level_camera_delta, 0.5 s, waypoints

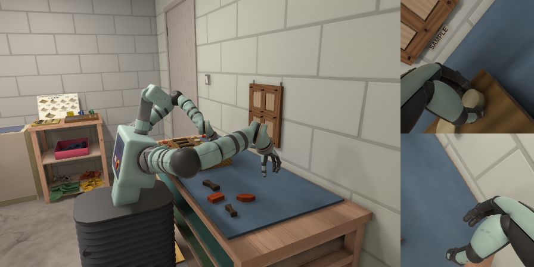R 261 419 924, 2 100 -4, 78 1 63, 50, tips 13 8 104, 17 70 106, 4 71 105. L 106 508 1357, 0 100 2, -92 1 -39, 27, tips 14 -19 104, 19 -59 105, 4 -58 104. Base. Camera 568, -1 27 96, 100 3 0

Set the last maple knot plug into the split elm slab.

R500500500500500500499t500500500i500500500 L495483499500500500502t500500500i500499500m500499501 B500500500
